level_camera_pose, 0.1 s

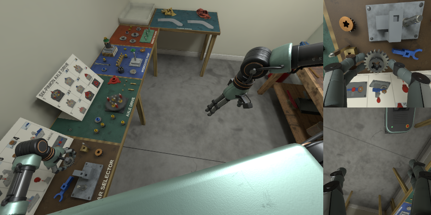R 275 487 324, 0 100 0, -97 0 -25, 126, tips 0 -75 146, 12 74 147, -12 74 147. L -495 750 155, 0 100 0, -26 0 -97, 46, tips 0 31 145, 12 -32 146, -12 -31 147. Base. Camera 884, 0 83 56, 100 0 0
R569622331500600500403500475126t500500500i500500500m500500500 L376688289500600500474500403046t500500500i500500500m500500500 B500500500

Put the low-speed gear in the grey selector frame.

L379686283500600500443500418031t500480495i500517496m500516497
